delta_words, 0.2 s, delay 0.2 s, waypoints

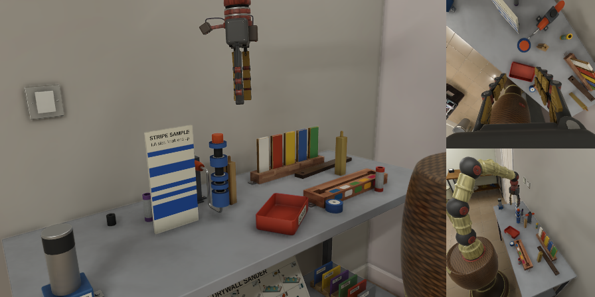R 41 98 906, 1 100 -1, 14 0 99, 70. Camera 442, -1 25 97, 100 4 0

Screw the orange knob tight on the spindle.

done
